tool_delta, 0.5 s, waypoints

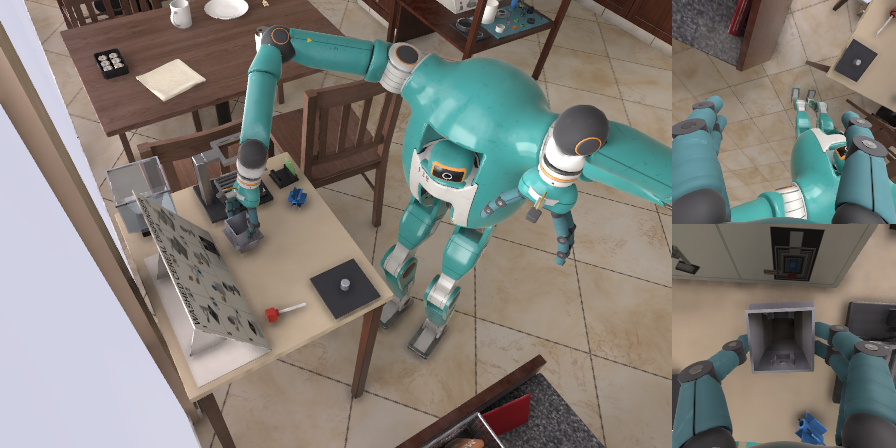R -216 1074 854, -20 97 -15, -60 0 80, 63, tips 0 -43 145, 12 37 146, -12 37 146. L 364 685 541, 0 100 0, -79 0 61, 126, tips 0 75 145, 12 -74 147, -12 -74 147. Base. Camera 1167, 3 78 62, 100 -4 0

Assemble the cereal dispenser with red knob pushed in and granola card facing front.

R507505462500500500485t500513499i500487499m500488499
